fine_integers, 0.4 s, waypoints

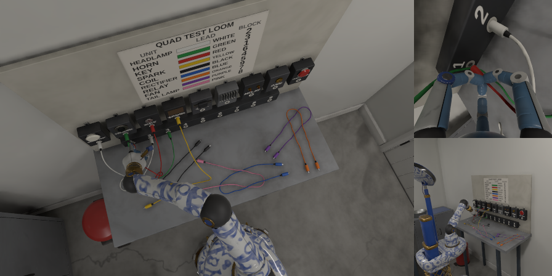R 669 312 63, 68 0 -73, -73 -1 -68, 0, tips 0 -6 130, 8 4 134, -9 3 134. Base. Camera 258 120 1225, 30 -10 -95, -31 -95 0
66875,31225,6345,-17869,17788,-7116,8,0,-616,13013,802,370,13375,-859,310,13386,0,0,0

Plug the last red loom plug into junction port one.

67366,31315,6293,-17834,17802,-7153,1355,0,770,11911,-1667,-946,10849,1622,-906,10863,0,-2,0
